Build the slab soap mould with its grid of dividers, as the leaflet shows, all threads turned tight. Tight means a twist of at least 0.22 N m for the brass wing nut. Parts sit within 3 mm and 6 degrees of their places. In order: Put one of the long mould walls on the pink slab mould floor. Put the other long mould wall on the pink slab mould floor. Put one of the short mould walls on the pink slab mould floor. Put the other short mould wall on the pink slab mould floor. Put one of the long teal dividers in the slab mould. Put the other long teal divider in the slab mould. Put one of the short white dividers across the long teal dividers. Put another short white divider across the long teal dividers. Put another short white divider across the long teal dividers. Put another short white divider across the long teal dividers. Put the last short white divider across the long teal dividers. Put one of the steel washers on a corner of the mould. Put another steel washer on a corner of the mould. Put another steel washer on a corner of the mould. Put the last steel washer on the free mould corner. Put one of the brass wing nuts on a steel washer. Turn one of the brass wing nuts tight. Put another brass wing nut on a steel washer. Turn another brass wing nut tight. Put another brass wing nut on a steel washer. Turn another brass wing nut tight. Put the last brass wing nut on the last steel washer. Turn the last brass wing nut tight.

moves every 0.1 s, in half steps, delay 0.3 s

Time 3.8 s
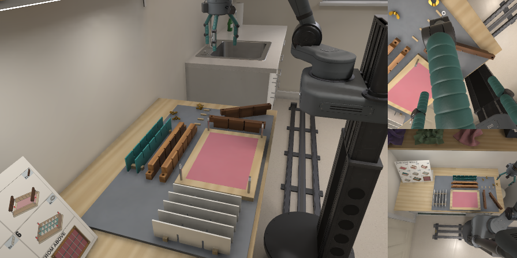C531 R525582569500600500530500595128e581501550

hold
B500504500
B500516500
B500532500
B500545500
B500554501
B500558501
B500557500
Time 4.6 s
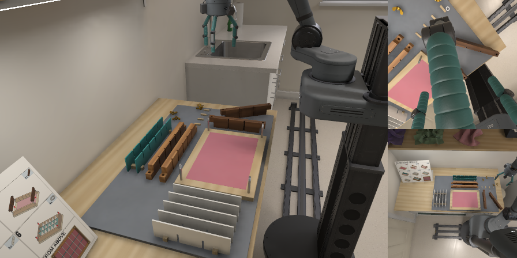C531 R522582558500600499530501595128e578501539

B500550500
B499539500
B500526500
B501511500
hold
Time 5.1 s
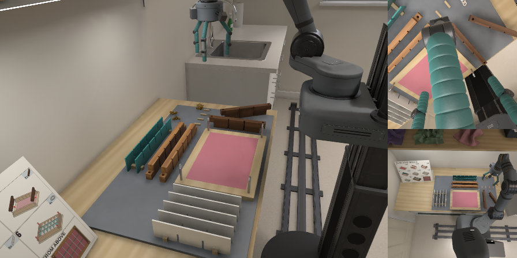C531 R513582530500600500530500596128e569501512

hold
hold
hold
hold
hold
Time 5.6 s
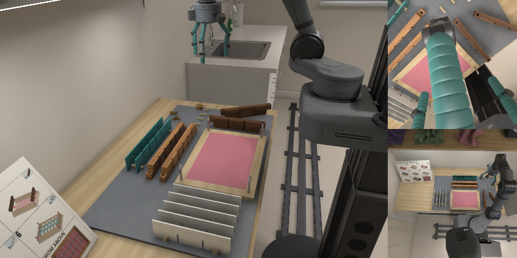C531 R513582529500600500530500595128e568501510

hold
hold
hold
R481526485500522500460
R462552469500546500460
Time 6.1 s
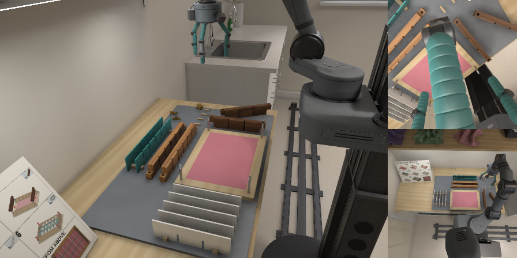C531 R512582528500600500530500596128e568501510

R449566458500568500460
R446570455500584500460
R451566458500592500460
R454562461501592502460
R457558465501592502460
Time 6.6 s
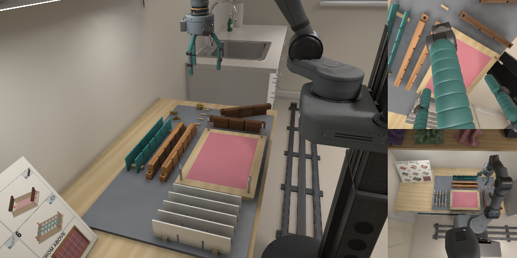C531 R503595520501600500570500571108e558504507

R457556466501592502460
R457556466501594502467
R457554465501594502500e454532486
R457556465501592502500e454536484
R457558465502592501500e453540480
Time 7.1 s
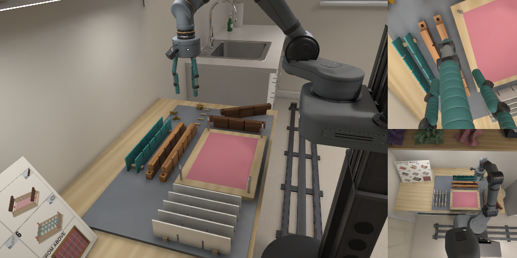C531 R491611511501600500600499492063e543511503

R454560463502592501500e448542477
R451564460501592502500
R452562462501582502500
R455558465501568502500
R465546471501548502500
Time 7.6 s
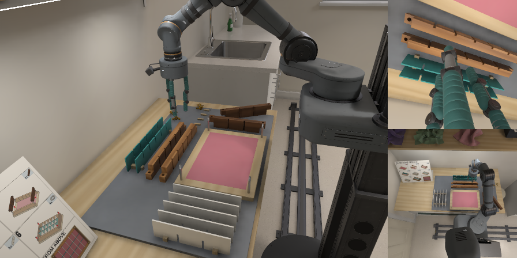C531 R479627500501600500559500419048e529522498

R476534480501530502500
R487516489501514502500
hold
hold
hold
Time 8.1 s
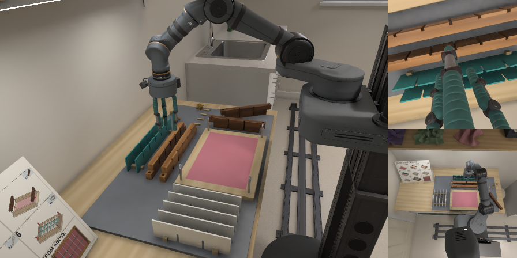C531 R471638494501600500523500403048e520532493

R501528502
R499556502
R499566502
R498556501
R502546499
